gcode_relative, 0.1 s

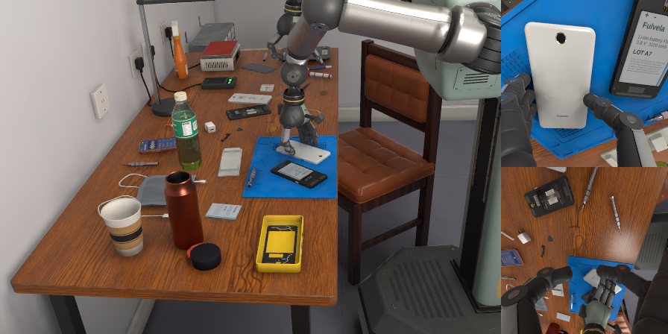R 470 -290 213, 17 0 -99, -99 0 -17, 29, tips 0 -24 129, 23 102 130, 0 22 131, -23 102 129. L 475 -53 24, 5 4 -100, 65 76 6, 64, tips 0 8 143, 23 -78 144, 0 -74 145, -23 -75 145. Base. Camera 542 1340 770, 4 -87 -49, -100 0 -8

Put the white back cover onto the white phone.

T1 G91 G1 X0.0 Y0.0 Z0.0 A0.0 B0.0 C0.0 S28.6
T2 G91 G1 X0.0 Y0.0 Z0.0 A0.0 B0.0 C0.0 S49.3
